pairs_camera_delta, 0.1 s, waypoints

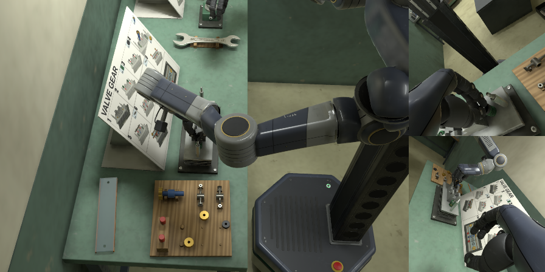R 48 -390 1465, -13 75 64, -41 55 -73, 32, tips 15 24 124, 24 70 125, 6 70 125, -10 40 66, -21 39 59. L -20 -1 1331, 0 55 83, -100 -1 1, 0, tips 15 -41 125, 24 -53 126, 7 -52 125, -10 -40 66, -21 -39 60. Base. Camera 1217, 0 -56 -83

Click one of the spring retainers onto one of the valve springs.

R: position x=+0 y=+0 z=-1 grip=-1 thumb thumb_x=+0 thumb_y=+0 thumb_z=+0 index index_x=+0 index_y=+0 index_z=+0 middle middle_x=+0 middle_y=-1 middle_z=+0 ring ring_x=+0 ring_y=+0 ring_z=+0 little little_x=+1 little_y=-1 little_z=+1 | L: position x=+1 y=+6 z=+8 rotation rx=-0.3 ry=-0.2 rz=+0.0 thumb thumb_x=+2 thumb_y=-22 thumb_z=-10 index index_x=-3 index_y=+11 index_z=-4 middle middle_x=-1 middle_y=+10 middle_z=-5 ring ring_x=+0 ring_y=-1 ring_z=-3 little little_x=+1 little_y=+0 little_z=-3 | base forward=+0 left=+0 turn_left=+0.0
